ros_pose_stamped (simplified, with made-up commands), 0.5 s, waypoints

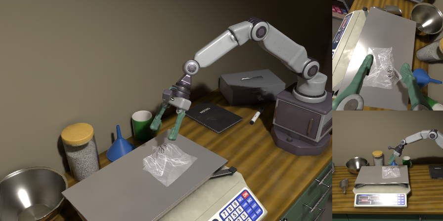R 604 -202 264, 59 0 -81, 0 -100 0, 70. Camera 1148 411 844, -57 -63 -52, -72 69 -4
pose: {position: {x: 0.6036, y: -0.2023, z: 0.2639}, orientation: {x: -0.950, y: 0.000, z: -0.311, w: 0.001}}
gripper: {position: 0.0696}

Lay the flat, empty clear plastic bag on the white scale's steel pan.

pose: {position: {x: 0.5846, y: -0.1673, z: 0.1754}, orientation: {x: -0.963, y: -0.058, z: -0.264, w: 0.020}}
gripper: {position: 0.0464}
